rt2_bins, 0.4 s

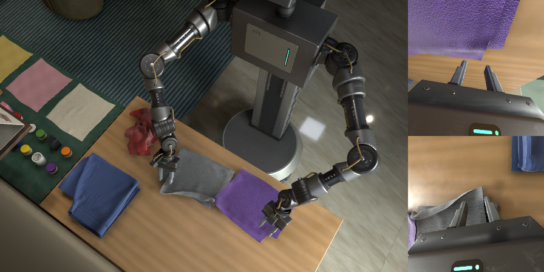R 690 -157 866, 47 17 -86, 19 -98 -9, 39. L 646 320 864, 50 -13 -85, 26 97 1, 41. Base. Camera 1091 356 2482, -37 -27 -89, -54 84 -3

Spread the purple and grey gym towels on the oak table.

0 136 136 125 114 126 138 166 135 118 126 127 133 148 161 128 128 128
